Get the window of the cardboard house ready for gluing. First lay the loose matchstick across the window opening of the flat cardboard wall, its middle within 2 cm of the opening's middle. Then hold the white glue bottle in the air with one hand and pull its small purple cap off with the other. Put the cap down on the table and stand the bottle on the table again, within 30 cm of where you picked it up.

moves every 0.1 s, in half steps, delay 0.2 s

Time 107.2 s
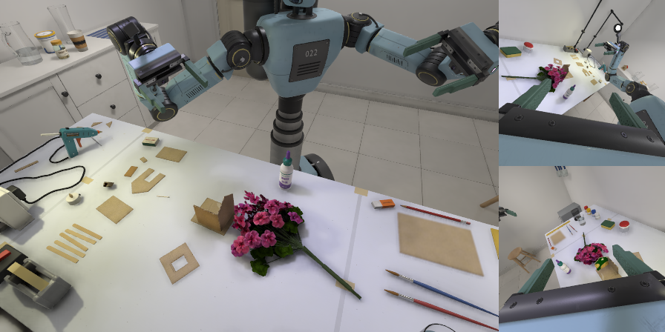C544 R465572377566542437428513432110e422616445 L592563377406531487476466591110e654590445

hold
R500494500 L500494500
R500480500e498480499 L500480500e500480500
R500464500e500464500 L500464500e500464500
R500456500e502456501 L500456500e500456500
R500462500e503462503 L500464500e502462501
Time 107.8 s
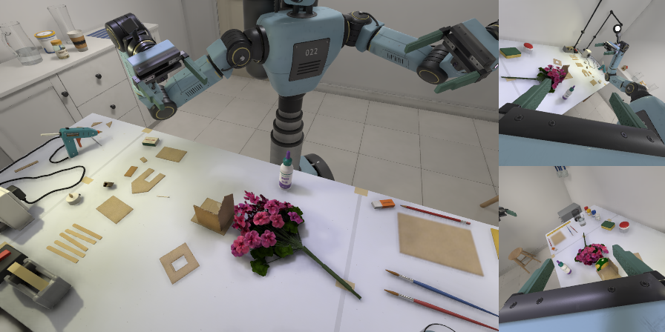C544 R465568377566542437428513432110e422611445 L592559377406531487476466591110e654586444

R500476500e502474501 L500476500e502474501
hold
hold
R494512498502504501460
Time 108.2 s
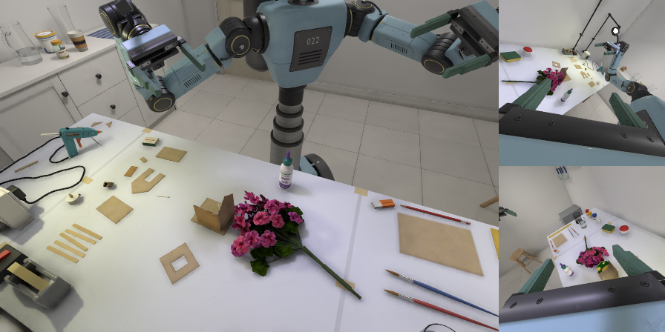C544 R465562377566542437428513432110e422606445 L592553378406531487476466591110e654580445

R488528498503508503500
R478554498506516505500
R467576497511524506500
R457596496514530508500
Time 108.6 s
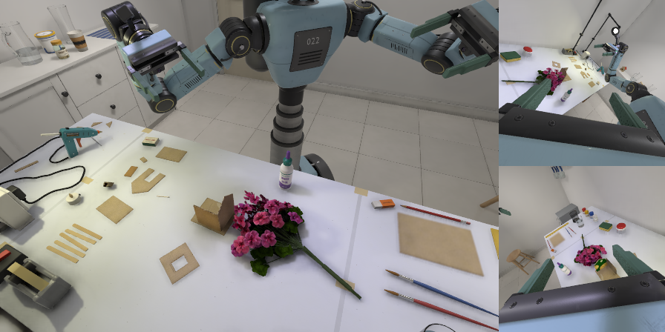C544 R463568376561545434423513437110e423610448 L592553377406531487476466591110e654580445

R453610495515534510500
R451616497517536511500
R450616498517536511500
R448616497517534511500
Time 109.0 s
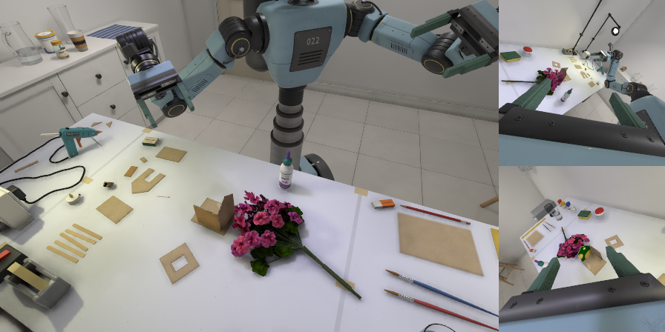C544 R453591375541555427410513459073e429621459 L592553377406531487476466591110e654580445

R448616497517534511500
R449616500517536511500
R450614501516536513500
R452614500514534511500
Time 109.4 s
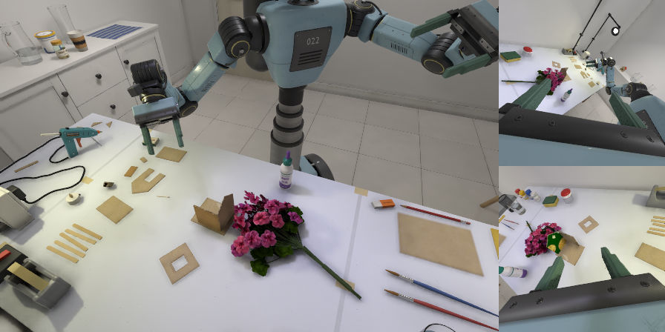C544 R442616375517567427402509485070e436629471 L592553377406531487476466591110e654580445

R454612497514532508500
R461602492512528507500
R470584489509520508500
R483558489505512504500
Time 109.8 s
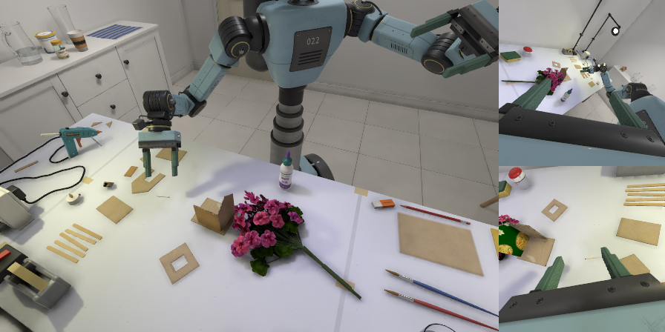C544 R432640374496574433400502509070e443634477 L592553377406531487476466591110e654580445

R492536491
R497516495
R500504497
hold
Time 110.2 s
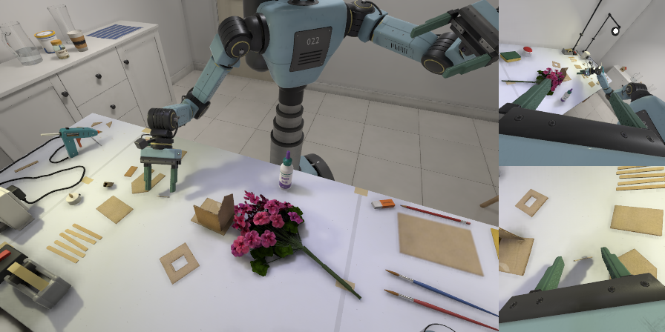C544 R430649372491575435401500514070e445635477 L592553377406531487476466591110e654580445

hold
R500500500502500501484
R500504497
R501508496500500500500
R501510496
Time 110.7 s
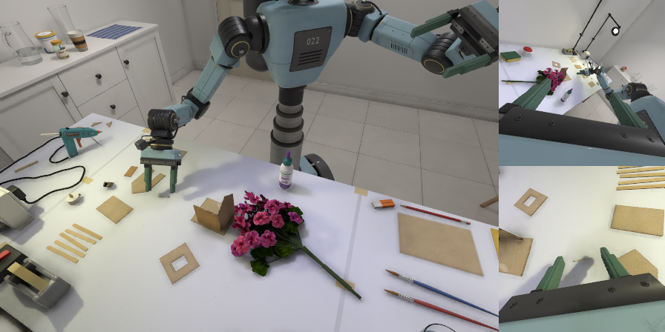C544 R430650371491576435401500514054e445635476 L592553377406531487476466591110e654580445

R501510496
R499508494
R499508494500498500500
R501510496
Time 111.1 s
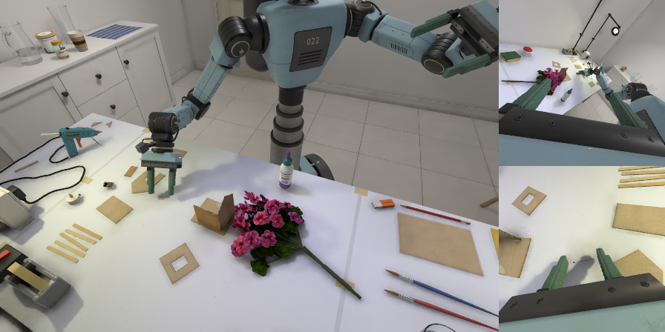C544 R430652370491576435401500514054e446636476 L592553377406531487476466591110e654580445

R501510496
R500510497
R500508497
R500508500
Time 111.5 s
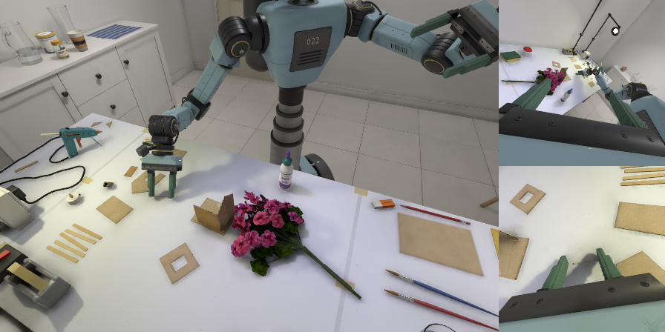C544 R430654369491576435401500513054e446636476 L592553377406531487476466591110e654580445

R500510500
R500500500
hold
hold
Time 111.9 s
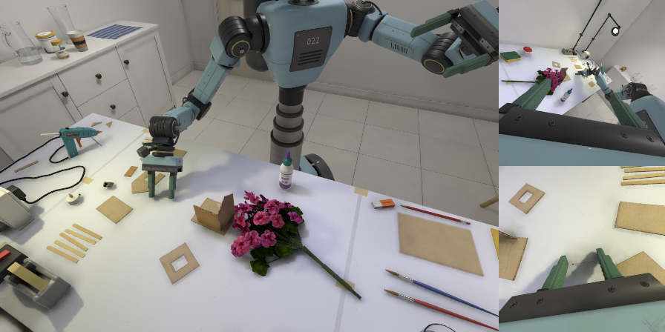C544 R430654369491576435401500513054e446636476 L592553377406531487476466591110e654580445

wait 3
R502500501
R500500503500498500500
hold
hold
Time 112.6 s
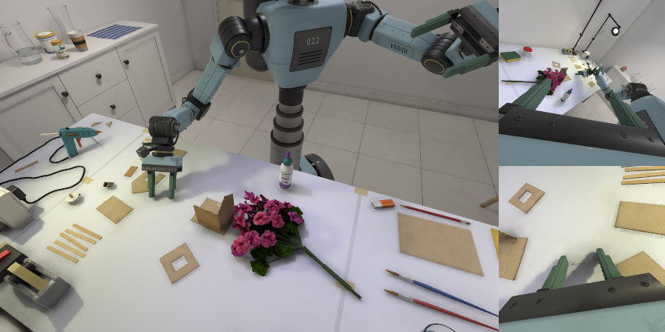C544 R430654370492576435401500513054e446636476 L592553377406531487476466591110e654580445

hold
R500500500500500500485
hold
hold
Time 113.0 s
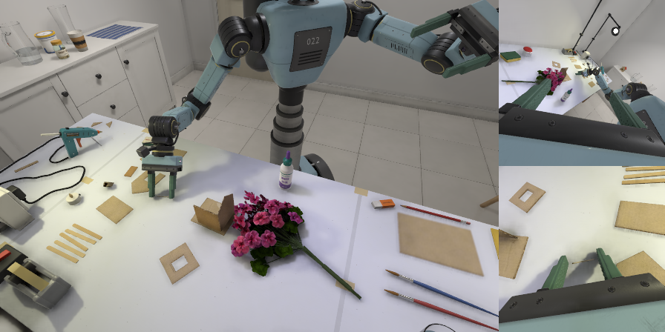C544 R430654370492576435401500512052e446636476 L592553377406531487476466591110e654580445

hold
hold
R500500500500500500496
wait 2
R500496500 L493510502498500499460
R500490497 L485524503497498497500
R497484488500496500500 L472544506495496496500
